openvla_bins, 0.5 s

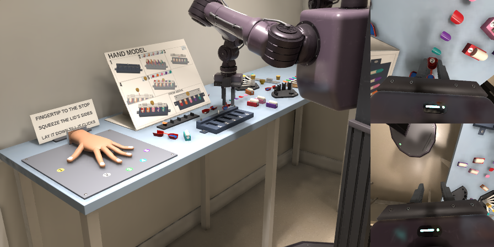R 492 -239 1452, 3 94 34, -87 -15 47, 43. L 180 -88 1600, 4 94 35, 95 8 -31, 24. Base. Camera 493, -3 -94 -34

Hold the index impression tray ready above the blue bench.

128 128 128 128 128 128 100 127 81 111 128 128 128 48 128 128 128
